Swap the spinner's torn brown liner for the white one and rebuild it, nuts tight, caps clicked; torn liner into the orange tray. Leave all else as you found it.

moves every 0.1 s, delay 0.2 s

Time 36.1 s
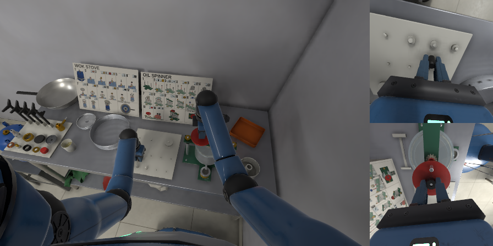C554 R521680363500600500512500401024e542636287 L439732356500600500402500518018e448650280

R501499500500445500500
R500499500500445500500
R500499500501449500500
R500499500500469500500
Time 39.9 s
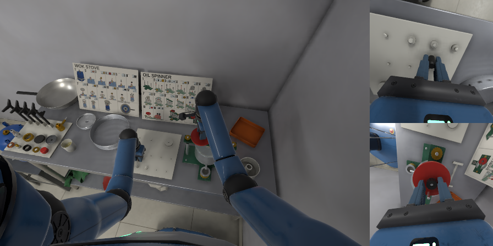C554 R521680363500600500489500599033e542636287 L439732356500600500402500518018e448650280

R500499500501554500500
R500500499500542500500
R500500499500520500500
hold
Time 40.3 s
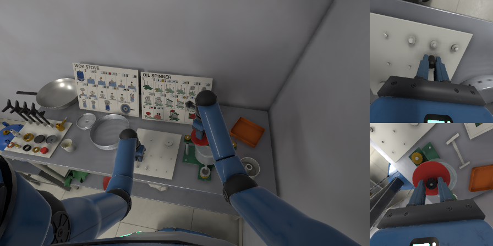C554 R521680363500600500567500575033e542636287 L439732356500600500402500518018e448650280

hold
R500500500500500500467
hold
hold
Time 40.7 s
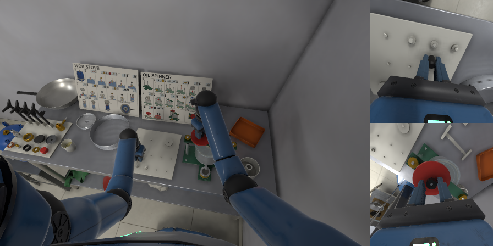C554 R521680363500600500579500562033e542636287 L439732356500600500402500518018e448650280

hold
R500499500500496500500
R500499500500476500500
R500499500500455500500
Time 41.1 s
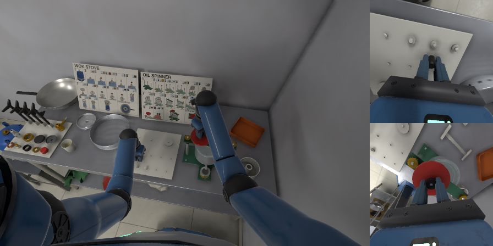C554 R521680363500600500578500562024e542636287 L439732356500600500402500518018e448650280

R500499500500447500500
R500499499500446500500
R500498499500445500500
R500498499499445500500
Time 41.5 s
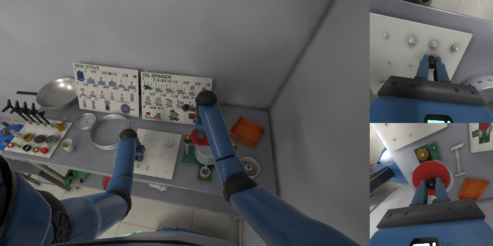C554 R521680363500600501523499597024e542636287 L439732356500600500402500518018e448650280

R500498499500445500500
R500498499500445500500
R500498499499445499500
R500498499500446499500
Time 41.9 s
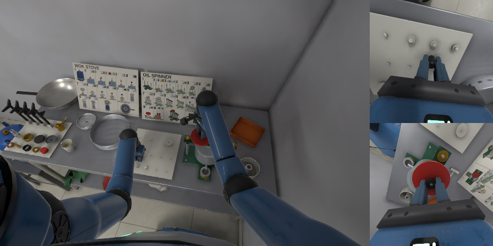C554 R521680363500600501442499582024e542636286 L439732356500600500402500518018e448650280

R500498499500446499500
R500498499500445499500
R500498499500445499500
R500497499500445499500
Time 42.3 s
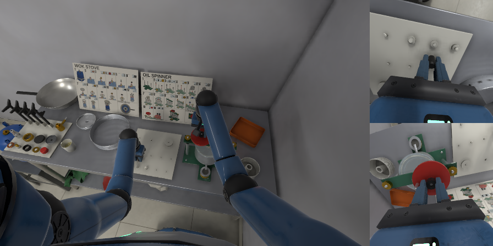C554 R521680363500600500401500511024e542636287 L439732356500600500402500518018e448650280

R500497499500445499500
R500497499500445499500
R500497499500446499500
R500497499500446499500
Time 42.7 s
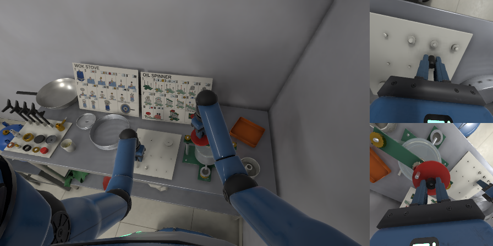C554 R521680362500600500426500433024e542636287 L439732356500600500402500518018e448650280

R501497499501445500500
R501497499501445500500
R501497499500445499500
R500497499500445499500
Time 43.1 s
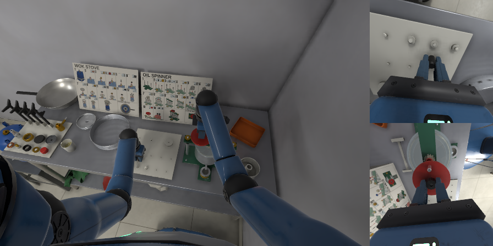C554 R521680362499600500501500400024e542636287 L439732356500600500402500518018e448650280

R500498499500446500500
R500499500500446500500
R500500500500445500500
R500500500500449500500
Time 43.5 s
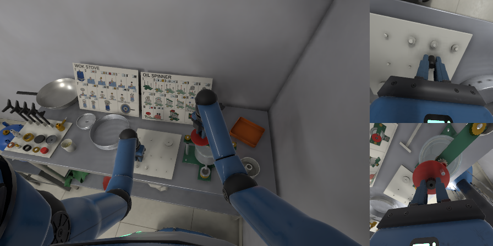C554 R521679363500600500575500434024e542636288 L439732356500600500402500518018e448650280

R500500500500469500500
R500499499500489500500
hold
hold
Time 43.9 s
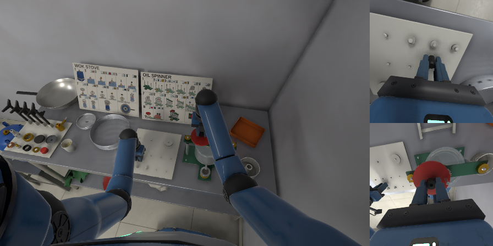C554 R521679363500600500599500488024e542636287 L439732356500600500402500518018e448650280

R500500500
hold
L500500500500500500514
hold
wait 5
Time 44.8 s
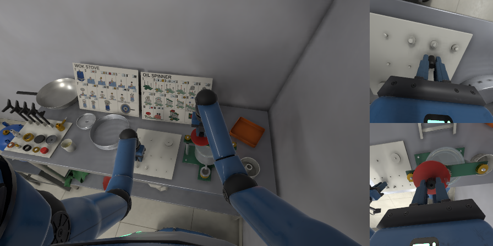C554 R521679363500600500599500488024e542636287 L439732356500600500402500518018e448650280

hold
R500496499500501500500 L500494500
R500489499500502500500 L500485500
R496487493500506500500 L502478500500501500500
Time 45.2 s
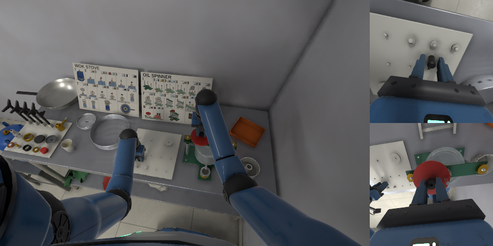C554 R521679363500600500599500488024e542636287 L439732356500600500402500518032e448650280

R489492481500512500500 L505475500500504500500
R484500469500518500500 L513470501500510500500
R481507461500523500500 L525464503500516500500
R488516459500526500500 L535461504500521500500
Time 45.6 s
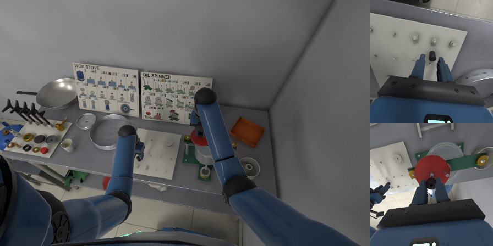C554 R519675358500600500598500478024e541637285 L440724356500600500402500521032e448651278

R503526461500527501500 L541461506500523500500
R518533467499528501500 L545463507499523500500
R529538473499530500500 L548465507499524500500
R535539477500530500500 L550468507499524499500
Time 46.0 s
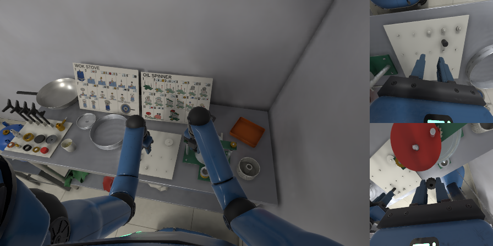C554 R515682342500600501582500443024e543646270 L454707358500600501413499549032e452651278

R537539478500530500500 L551470507499524499500
R537539479500530500500 L551470507500524500500
R537538480500530500500 L551471507500523500500
R534540483501530499500 L551472506500523499500
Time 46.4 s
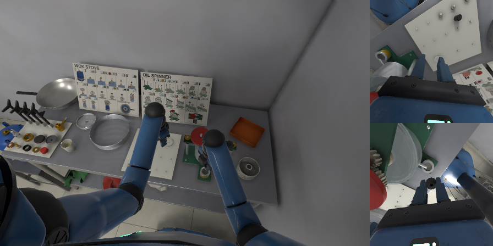C554 R529699330500600500547500412024e551652254 L476692361500600500436500577032e458648285

R528543486500529499500 L552473506500523499500
R520543491500526500500 L553475505500524500500
R511539496501522500500 L553476503499524500500
R504531498501516499500 L550480500499522499500
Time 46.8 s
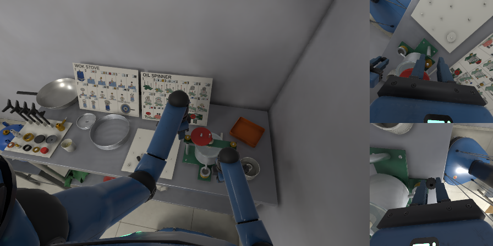C554 R544717323500600500503500400024e555654244 L499680364500600500468499595032e468643294

R501522499500510500500 L546486496500519499500
R500516499500505500500 L539496492500517499500
R500513499 L529507491500514500500
R499508500 L518515494500510500500
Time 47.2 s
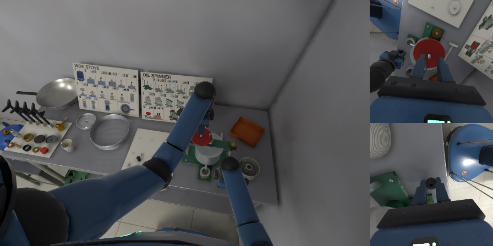C554 R547732321500600500477500403024e556654244 L522671364500600500502500600032e480636299

R499503501 L507519497500506499500
L501519499
L499516500
L500510500
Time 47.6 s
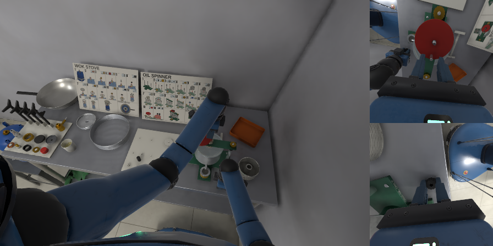C554 R547736321500600500475500403024e555653246 L531677361499600500519501598032e484634299

hold
hold
hold
L500500500
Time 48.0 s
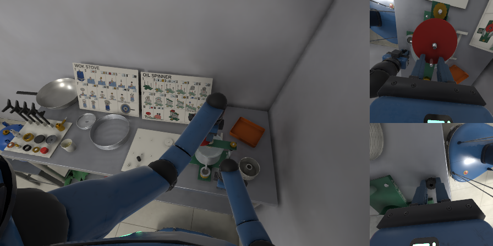C554 R547736321500600500475500403024e556653246 L531682361500600500519500598032e484635298

R500500500500500500511 L499500500500500500468
hold
hold
hold
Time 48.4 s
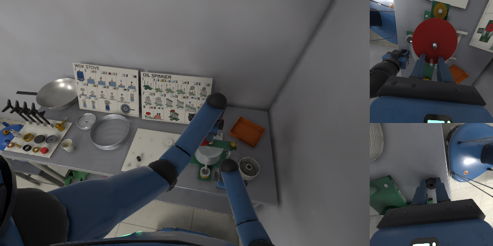C554 R547736321500600500475500403024e556653246 L531682361500600500519500598032e484635298

hold
hold
hold
hold
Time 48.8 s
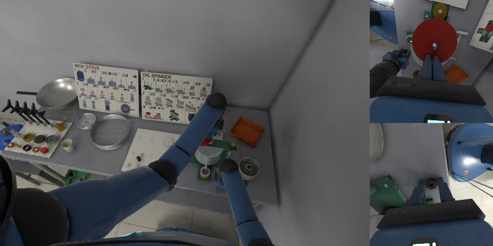C554 R547736321500600500475500403035e555653246 L531682361500600500519500598007e483635298

R500496499 L500496500
R500490499 L500489500
R500483500 L500483500
R500476501 L500480499500501500500
R499470501 L496480501500503500500
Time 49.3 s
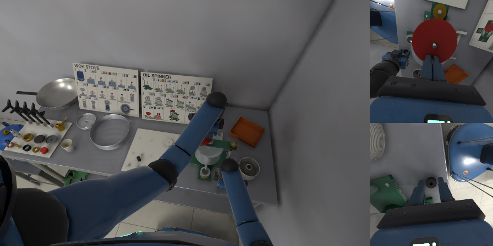C554 R547734321500600500475500403035e556653245 L531679361500600500519500598007e484635298

R499465503500499500500 L489481505500506501500
R498463507 L478488509500509501500
R497463511499499500500 L466498513500512500500
R495465513499499500500 L458508508500514500500
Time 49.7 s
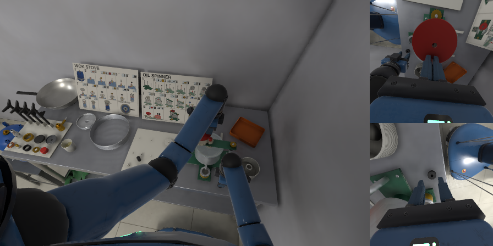C554 R547721322500600501476501403035e556654243 L528671362500600500524500597007e484634300

R492466515500499500500 L455515498500516500500
R490466516500499500500 L457520487500516500500
R489467516500499500500 L460522477500516500500
R488468516500499500500 L464523471500516501500
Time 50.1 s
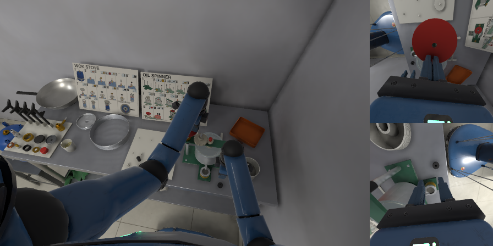C554 R545705327500600500477500403035e555653248 L511674364500600500544500590007e475639297

R488469518500499500500 L468524469500516501500
R488471521 L474527468500516500500
R489473524499499500500 L482532466500516500500
R490477527 L493535466500516501500
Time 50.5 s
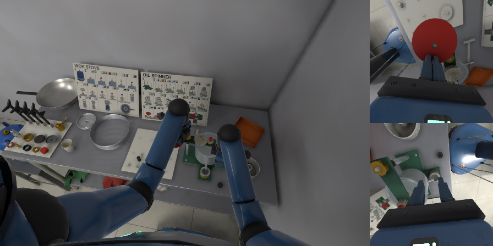C554 R539691336500600501479501402035e553651259 L495684353500600500565500576007e464648283

R491481531500499500500 L505536467500515501500
R493488532 L515536470500515500500
R494495530500499500500 L522536473500516500500
R496502525 L524537476500516500500
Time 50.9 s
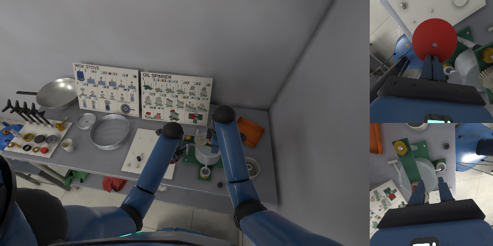C554 R535680348500600500480500402035e550645273 L491699338499600500582500558007e458653267

R497509519501499500500 L522540479500516499500
R498513512 L517539484500514499500
R499514505 L511535489500512500500
R500513501 L506529494500509500500
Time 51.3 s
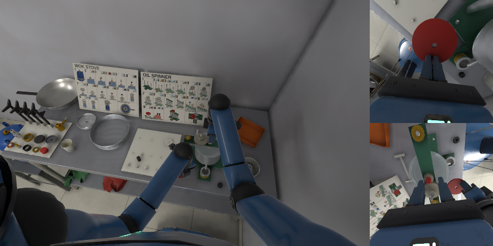C554 R533681359500600500482500402035e547640283 L501717327499600500593501536007e456654261

R500511499 L503522498500506499500
R500507499 L501516500
L500512500
L500508500
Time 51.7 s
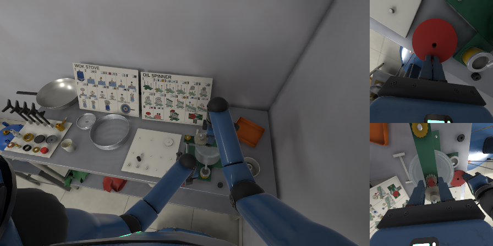C554 R533687361500600500482500402035e547640283 L504731324500600500598500521007e457653262

hold
hold
hold
hold
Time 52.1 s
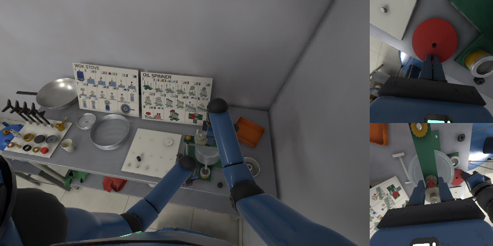C554 R532688361500600500482500402035e547640283 L504734324500600500598500521007e458653263

R500500500500500500465 L500500499500500500530
hold
hold
hold
hold
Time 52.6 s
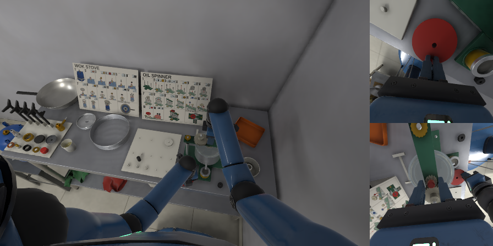C554 R532688361500600500482500402034e547640283 L504734324500600500598500521015e458653263

hold
hold
hold
R500495499 L500496500
R500488499 L500490500
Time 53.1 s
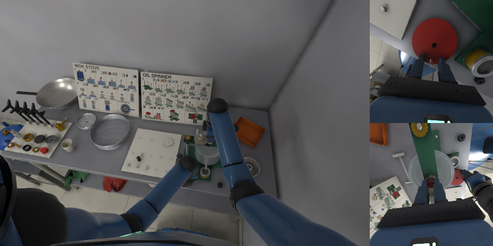C554 R532688361500600500482500402017e547640283 L504735324500600500598500521037e458653263

R504482495500506500500 L500483500500499500500
R511480489499516500500 L500476500500497500500
R521486481499525501500 L501470501500492500500
R531497474500533500500 L503464504500486501500
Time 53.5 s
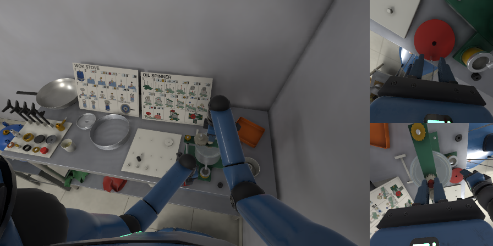C554 R534682359500600500475500403017e548640282 L504729324500600500597500523037e457653262

R536512469500538500500 L505459509500482501500
R537525468500540500500 L508458513500480500500
R533534467499542500500 L510459517500480500500
R528539467500543500500 L513461519499480500500
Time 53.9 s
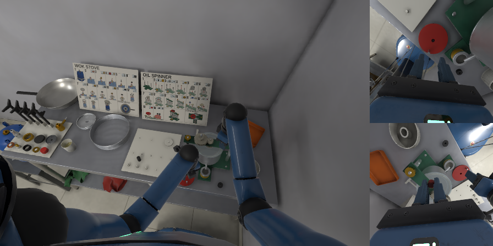C554 R548683347500600501430500429017e553646273 L506712327500600501590500544037e457653262

R523544470500543500500 L516463521499480500500
R518548474500542500500 L518465523500480500500
R514551479500542499500 L521468525500480501500
R510552485500541499500 L523470526500481501500
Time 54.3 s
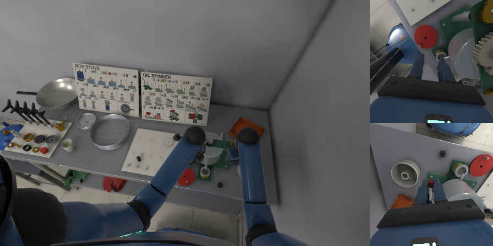C554 R559702334499600500401499488017e557652256 L512695336500600500572500570037e464651271

R506549491500538500500 L525474527500481500500
R503543495501532500500 L525480528500481500500
R501534498501524500500 L524488529500482500500
R500524500500514500500 L521498527500484500500
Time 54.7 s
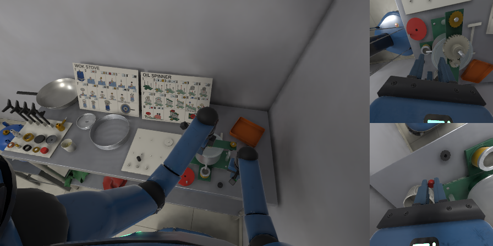C554 R563724328500600499411500546017e558653249 L523683348500600500548500588037e474645285

R500517500500507500500 L516507523500486499500
R500513500 L512514517501488499500
R500508499 L507517510501491500500
L503517504500495500500
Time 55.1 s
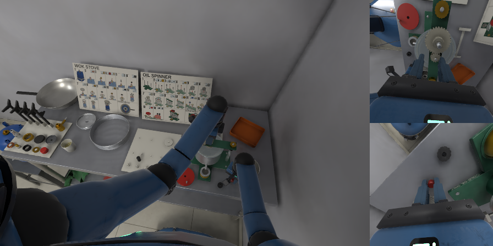C554 R563735327500600500422500563017e558653251 L531683359500600499525501597037e483637296

L500515501
L499511500501499500500
L499507499
L500503499
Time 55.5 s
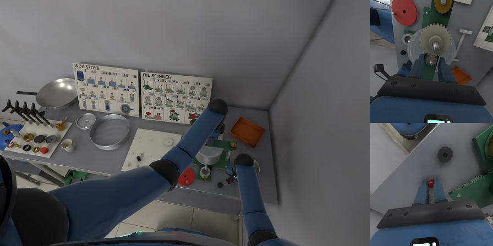C554 R563737327500600500422500563017e558652252 L533690361500600499518501598037e484635298

hold
hold
R500500500500500500522 L500499500500500499463
hold
L500500500500500500500
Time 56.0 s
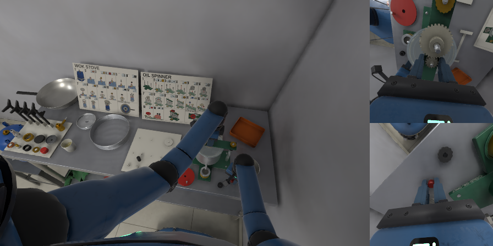C554 R563737327500600500422500563017e558652252 L533692361499600500518500598037e484635297

hold
hold
hold
R500499500 L500499500
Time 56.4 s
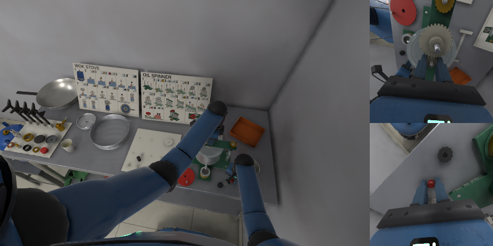C554 R563737327500600500422500563029e558652252 L533692361500600500518500598026e484635297

R500494500 L500493500
R500487500500501500500 L500485500
R500479500500504500500 L499480499500499500500
R499471501500507500500 L498479497500497500500
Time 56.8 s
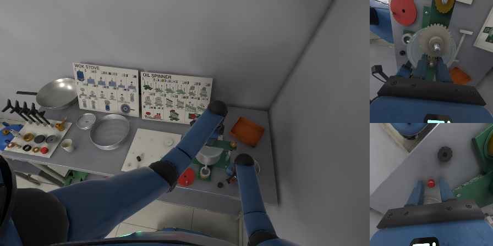C554 R563736327500600500422500563039e558653251 L533690361500600500518500598026e484635297

R499465503500510500500 L493481487500491500500
R499461504500512500500 L486483477500485501500
R498458505500512500500 L477493474499482501500
R498458508500512500500 L469503476499480500500
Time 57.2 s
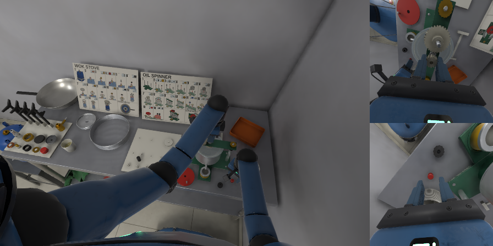C554 R563723328500600500429500570039e558653249 L531682358500600500511500599026e483637296

R498459511500513500500 L459516482500477500500
R498460514499513500500 L451525490500474500500
R498462518499512500500 L448530497499472500500
R498464522500512500500 L449532500500472500500
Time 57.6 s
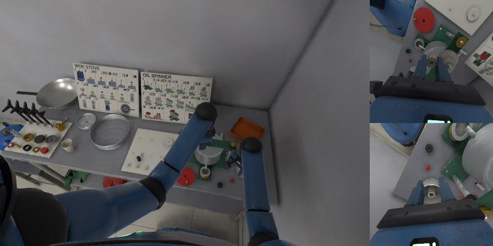C554 R563705331500600501444499583039e558652252 L518683349500600500480500598026e473645286

R498469525500512500500 L451534501500472501500
R497475527500511500500 L452535502500472501500
R496486528500510500500 L454536503500473501500
R496495528500509500500 L456538504501473501500
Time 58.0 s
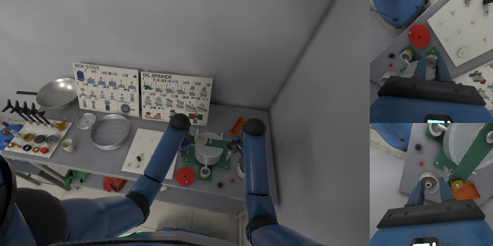C554 R562689341500600500460500592039e558649263 L495697348500600500440501580026e462650277

R497504524500508500500 L458541505501473500500
R497509519500507500500 L461542505501473500500
R498513511500504500500 L469537505500477501500
R499513505501502500500 L477531504500482501500
